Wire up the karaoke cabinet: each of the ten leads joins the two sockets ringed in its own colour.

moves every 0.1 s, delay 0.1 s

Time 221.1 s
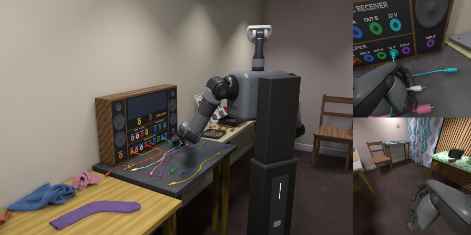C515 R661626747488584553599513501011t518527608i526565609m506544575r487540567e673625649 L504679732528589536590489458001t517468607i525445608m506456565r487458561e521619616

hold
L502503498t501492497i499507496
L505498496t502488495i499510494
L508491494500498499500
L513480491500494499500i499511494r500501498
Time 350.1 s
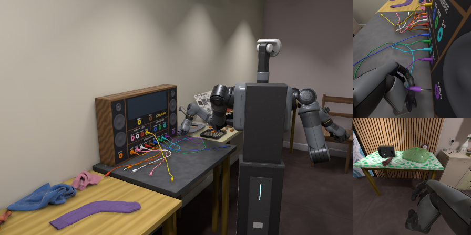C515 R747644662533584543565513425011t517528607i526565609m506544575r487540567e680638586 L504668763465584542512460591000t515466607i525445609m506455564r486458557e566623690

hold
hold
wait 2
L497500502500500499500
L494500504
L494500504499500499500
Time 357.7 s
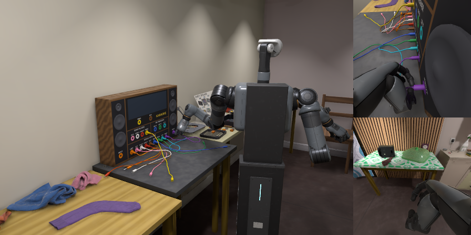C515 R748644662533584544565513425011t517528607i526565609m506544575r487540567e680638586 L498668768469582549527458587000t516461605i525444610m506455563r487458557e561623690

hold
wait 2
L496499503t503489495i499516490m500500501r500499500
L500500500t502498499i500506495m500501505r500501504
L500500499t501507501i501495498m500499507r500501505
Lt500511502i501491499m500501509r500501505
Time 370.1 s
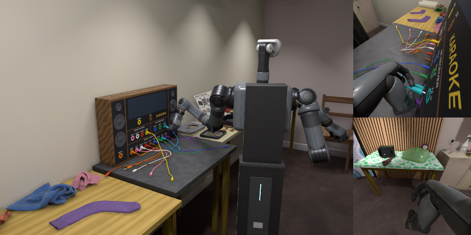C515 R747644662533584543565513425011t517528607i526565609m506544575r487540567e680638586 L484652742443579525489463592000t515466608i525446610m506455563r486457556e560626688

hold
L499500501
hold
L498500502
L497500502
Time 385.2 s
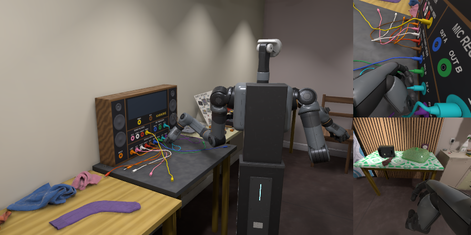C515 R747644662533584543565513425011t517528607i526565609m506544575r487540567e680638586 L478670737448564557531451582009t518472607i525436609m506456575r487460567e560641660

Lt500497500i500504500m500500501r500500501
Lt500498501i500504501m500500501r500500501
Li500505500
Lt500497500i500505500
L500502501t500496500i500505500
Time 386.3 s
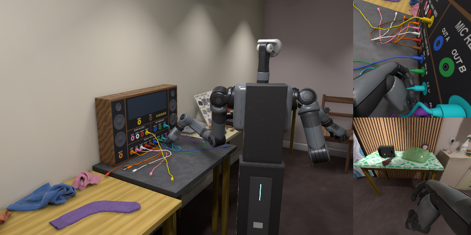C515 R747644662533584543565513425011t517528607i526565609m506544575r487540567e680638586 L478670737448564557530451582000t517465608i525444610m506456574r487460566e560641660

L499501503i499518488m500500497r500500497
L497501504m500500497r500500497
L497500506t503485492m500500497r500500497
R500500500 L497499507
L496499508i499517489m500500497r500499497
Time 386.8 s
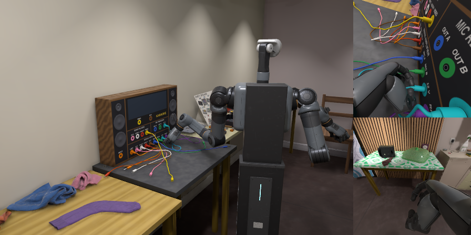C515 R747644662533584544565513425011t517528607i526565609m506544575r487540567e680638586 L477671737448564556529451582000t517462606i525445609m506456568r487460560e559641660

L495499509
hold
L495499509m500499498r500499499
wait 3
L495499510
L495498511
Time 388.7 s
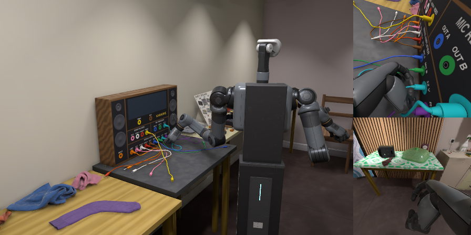C515 R747644662533584543565513425011t517528607i526565609m506544575r487540567e680638586 L478671738448564557530451582000t518462606i525444608m506456568r487459561e560641660

L500495498t500506500i501492501m500499507
L500492496i501494500m500500506r500499502
L500488493m500500504
L500483485i500498500e499504489
R500500500 L501479478501501500500m500500498e494506479
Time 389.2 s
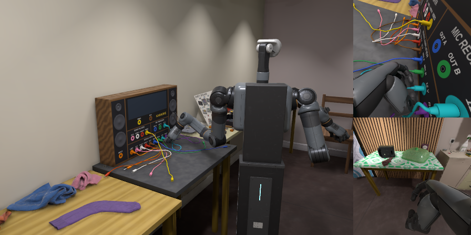C515 R747644662533584543565513425011t517528607i526565609m506544575r487540567e680638586 L478668737449564558530451582011t518472608i526433609m506456577r487460567e561641660

L505477474503504498500i500502500m500500497e495507471
L509480475505507496500i500503500e494506466
L512486480507511493500e494505464
R500500499 L514490485507513492500i500502500e494503466
L516492488507514492500e493501468
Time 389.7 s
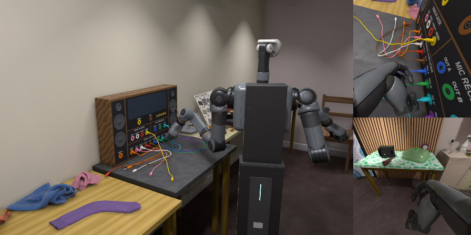C515 R747644662533584543565513425011t517528607i526565609m506544575r487540567e680638587 L481657725456562565534445576011t518473607i526434609m506456576r487460567e558645643

L517494490507515491500e493499469
L519495491504515492500e493498472
L523496492501516494500e488496471
L525498494496514498500e481495474
L525500496491512503500e478495482
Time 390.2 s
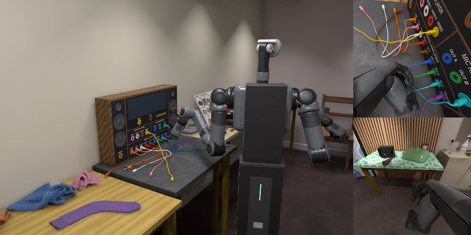C515 R747644662533584543565513425011t517528607i526565609m506544575r487540567e680638586 L494653719488558580545431557010t518472607i526435609m506456575r487460567e554644626

L522501498489510507500e483496491
L520502500488508510500e488498498
L518502501488507512500
L517503501488506512500
L518503501489506512500
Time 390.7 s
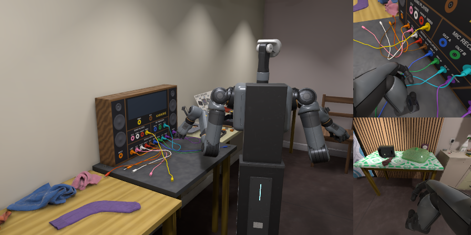C515 R747644662533584543565513425011t517528607i526565609m506544575r487540567e680638586 L506654718492573568563451560010t518472607i526435609m506456575r487460567e546642621

L519503502489508512500
R500500501 L521505503490509511500
L522506504491510510500
R500500500 L524507504492512507500
L525506504493513504500
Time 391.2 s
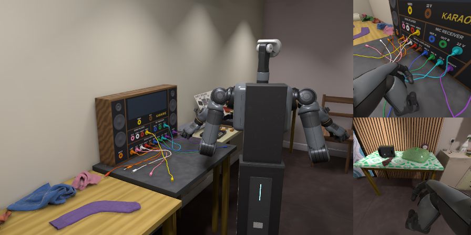C515 R747644662533584543565513425011t517528607i526565609m506544575r487540567e680638587 L517656719485583554580479556010t518472607i526435609m506456575r487460567e541642624

L520505503495511502500
L513504503497508501500
L507502502499504501500
hold
hold
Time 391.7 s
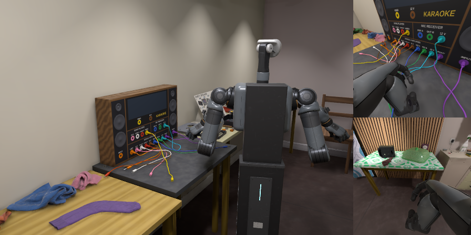C515 R747644662533584543565513425011t517528607i526565609m506544575r487540567e680638587 L526659720489586549590487543010t518472607i526435609m506456575r487460567e540642624

L500500500
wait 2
L500499500
R500495499e502494498 L500495500e501495501
R500487499e502485498 L500487500e501487500
R500480500e501480500 L500480500e501481501
R500475500e501480502 L500475500e501480502
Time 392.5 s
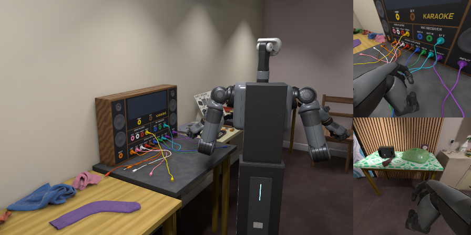C515 R747641662533584543565513425011t517528607i526565609m506544575r487540567e680635586 L526656721489586549590487543010t518472607i526435609m506456575r487460567e541639624

R500476500e501480502 L500476500e500480502
R500478500e501480501 L500478500e500480501
R500481500e500480500 L500481500e500480500
R500485500e499479498 L500485500e500480499
R500492500e498485497 L500493500e500485498
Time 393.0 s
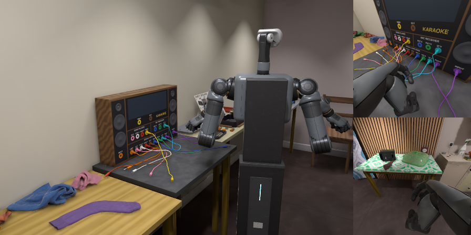C515 R747628662533584543565513425011t517528607i526565609m506544575r487540567e681624587 L526643721489586549590487543010t518472607i526435609m506456575r487460567e541628625

hold
hold
R500500501
hold
hold
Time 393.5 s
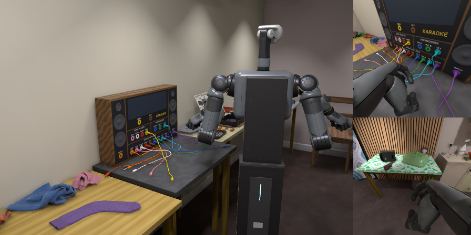C515 R747626662533584543565513425011t517528607i526565609m506544575r487540567e680620586 L527642721489586549590487543010t518472607i526435609m506456575r487460567e541624624

L504501499499503500500
L510503498499507500500
L516505497500511500500
L520507496500515500500
L523508496499516501500
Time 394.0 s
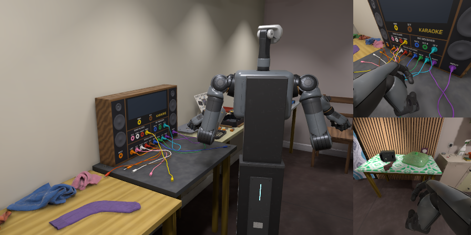C515 R747626662533584543565513425011t517528607i526565609m506544575r487540567e680621586 L530643720493587549592487536010t518472607i526435609m506456575r487460567e540623621

L523508497499516501500
L523509497500517503500e486492489
L523509497500517504500e484491490
L523508497500516505500e486492493
R500500499 L524508496501516505500e487493494
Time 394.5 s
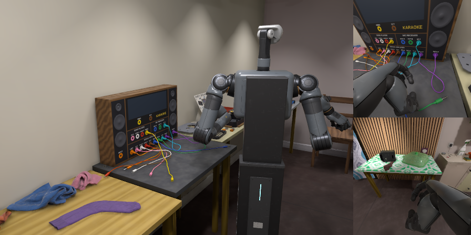C515 R747626662533584543565513425011t517528607i526565609m506544575r487540567e680620586 L544648719506587548600492503010t518472607i526435609m506456575r487460567e534620614

L524508496501517505500e487493495
L524509497501517504500e487493496
L523509497501517502500e487492497
L522509496500516500500e487493498
L522510496498516499500e488493500
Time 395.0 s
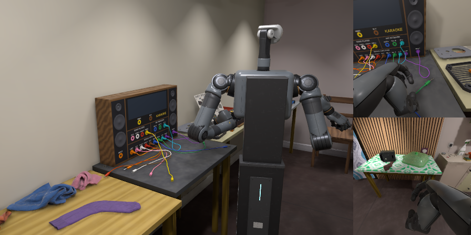C515 R747626662533584543565513425011t517528607i526565609m506544575r487540567e680620586 L558652717513587547596501471010t518472607i526435609m506456575r487460567e527616612

L522511497497517498500e488493502
R500500501 L521512498496517497500e488494504
L520513498496517496500e488495505
L519515498496516496500e488495507
L516517498495516497500
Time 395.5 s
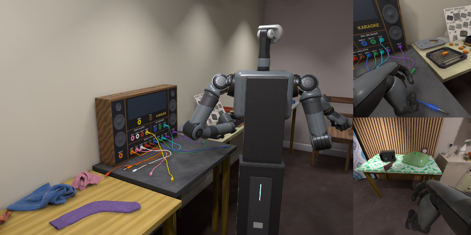C515 R747626662533584543565513425011t517528607i526565609m506544575r487540567e680621586 L570659715530589535582495443010t518472607i526435609m506456575r487460567e520613614

R500500499 L513519499496516498500
L510521499497514499500
L506521500499508500500
L502518500500503500500
R500500500 L500512499
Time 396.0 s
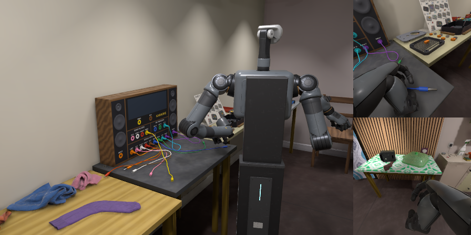C515 R747626662533584543565513425011t517528607i526565609m506544575r487540567e680620586 L577670714540589521564489424010t518472607i526435609m506456575r487460567e516611618

L499507500
L499504500
hold
L500501500
hold
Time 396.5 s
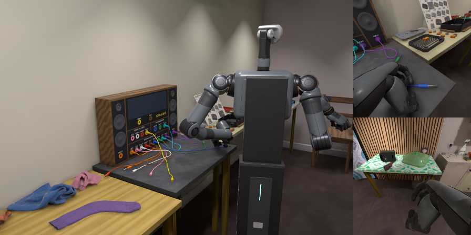C515 R747626662533584543565513425011t517528607i526565609m506544575r487540567e680620586 L577674714540589520564488424010t518472607i526435609m506456575r487460567e517612618

hold
L503501505500503500500
L506503509500506500500e495500515
L507506511500508500500
L507509511500509500500
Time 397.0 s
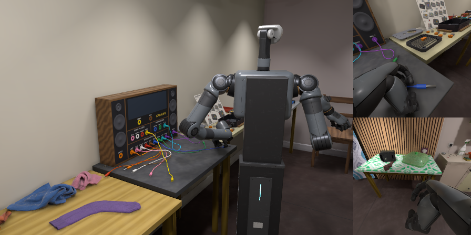C515 R747626662533584543565513425011t517528607i526565609m506544575r487540567e680620586 L579675716541589519560488421010t518472607i526435609m506456575r487460567e516612621

L505511508500509500500
L502511503500507500500
L499507500500504500500
hold
R500500501 Lt499496500i499504501
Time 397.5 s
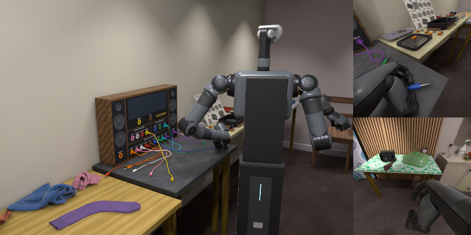C515 R747626662533584543565513425011t517528607i526565609m506544575r487540567e680620586 L581679720543589513549489414010t518472607i526436608m506456575r487460567e514612627

hold
hold
Lt500498500i500505500
hold
Lt500498500i500504500
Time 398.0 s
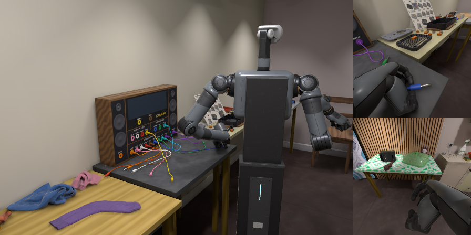C515 R747626662533584543565513425011t517528607i526565609m506544575r487540567e680621586 L581679720543589513549489413004t518469607i525440609m506456575r487460567e514611627

Lt500502500i500500501
Lt500499500i500502499m500500499r500500499
Lt500496499i500504498m500500497r500500497
Lt500494499i499505498
Lm500500497r500500497
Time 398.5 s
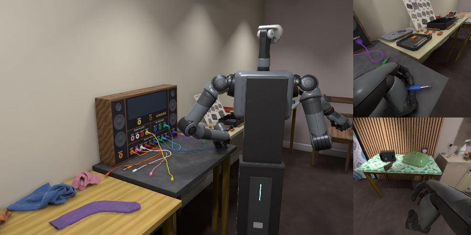C515 R747626662533584543565513425011t517528607i526565609m506544575r487540567e680621586 L581679720543589513549489413002t518468606i525443608m506456574r487460565e514611627

Lt500495499i500505498m500500497r500500497
Lm500500497r500500497
Lt500495499m500500497r500500497
Lm500500497r500500497
L499500500t500492497i499508496m500500497
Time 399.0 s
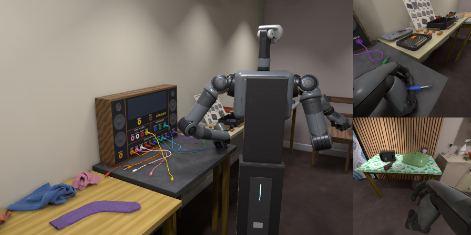C515 R747626662533584543565513425011t517528607i526565609m506544575r487540567e680621586 L581679719543589513549489413001t518468606i525444608m506456569r487460561e514611627

L499494500t501490496i499510495m500500497r500499498
L500485500500497500500t501489496m500500497
L501475499500492500500t502492498i500507497m500500497r500499498
L500469498499487500500t502495499i500504498m500499498r500499498e506503494
L500466499499484500500t502494498i500505497r500499499e510506495
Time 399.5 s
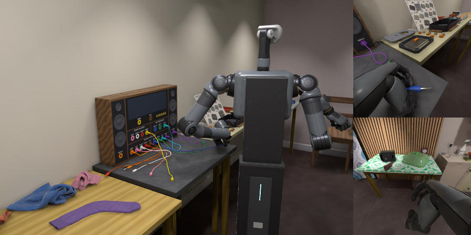C515 R747626662533584543565513425011t517528607i526565609m506544575r487540567e680621586 L581675719543589514552488415000t516467607i525445608m506456565r487459558e514612625

L498467499499483500500t502493497i499507497e514509495
R500500500 L495468498499482499500t502491496i499508496r500499500e515510494
L490469497500482499500t502490496i499509495e514508494
L485472496500482500500t502489495i499510494e513507494
L480476495499482500500t503488495e512505493
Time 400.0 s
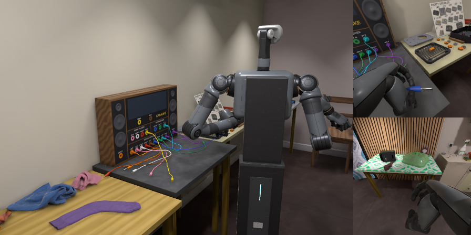C515 R747626662533584543565513425011t517528607i526565609m506544575r487540567e680621586 L579657719538589525575486436001t516467607i525445609m506455564r486457556e521615622

L475481495499482500500e510503492
L472486494499481500500e508501490
L470490493500481500500i499511494e507500489
L469494493500482500500e506500488
L469497493499482499500e506501489
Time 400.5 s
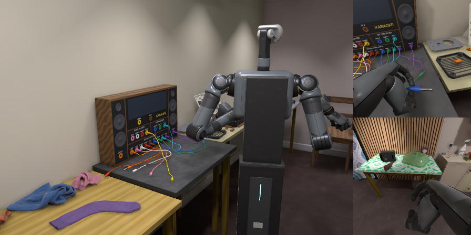C515 R747626662533584543565513425011t517528607i526565609m506544575r487540567e680620586 L564645715526589537594485469000t515466607i525445609m506455564r486457556e526617617

L469499493499482499500t503492497i499508496
L469499493500482500500t503493497i499506496
L469499493500482500500t503495498
L469499494499482500500i500505497
L469499494499482500500e507502498
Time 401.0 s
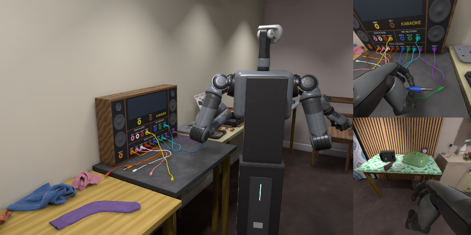C515 R747626662533584543565513425011t517528607i526565609m506544575r487540567e680620586 L546644711514589543599483503001t516467608i525445609m506455564r486457556e530617611

L470499494500483499500t502493497i499506497e506502499
L469499494500482499500t502494497i500505497e507503500
L468498493500482500500t502494498
L469498494500482500500
L469499493500482500500
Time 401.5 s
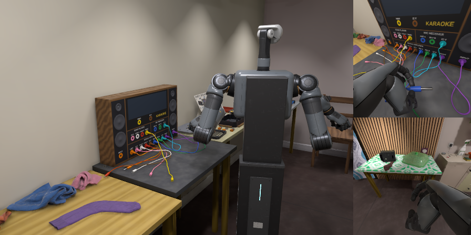C515 R747626662533584543565513425011t517528607i526565609m506544575r487540567e680620586 L528643707500589545592482536001t516467608i525445609m506455564r486457556e535618610

L469499494500482500500t502494497
L468499495500482499500e504505511
L468499496500482499500t502493497i499506497e501505514
L468499498500482500500t502494498i500505497
L468501500500482500500
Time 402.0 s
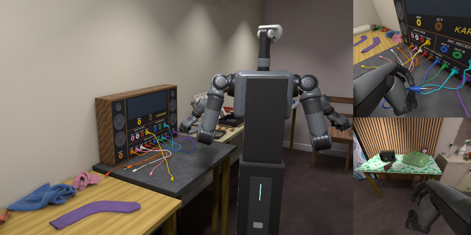C515 R747626662533584543565513425011t517528607i526565609m506544575r487540567e680620586 L510643704486589543574480565001t516467608i525445609m506455564r486457556e538621615

L467501502500482500500
L468502506501482500500e511508530
L469504509501482500500e519509538
L471505512500482500500e516507542
L473506516500482500500t502492497i499507497e509503544
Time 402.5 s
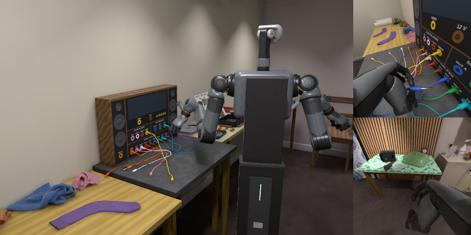C515 R747626662533584543565513425011t517528607i526565609m506544575r487540567e680620586 L492644705473589536547479586001t516467608i525445609m506455564r486457556e543625630

L474507518501484500500t502491496i499508496e501498541
L474506518501486501500t502490496i499509495
L477505515501490501500t503489495i499510494
L483503511t503488494i499511493e499496521
L489500507e503498514
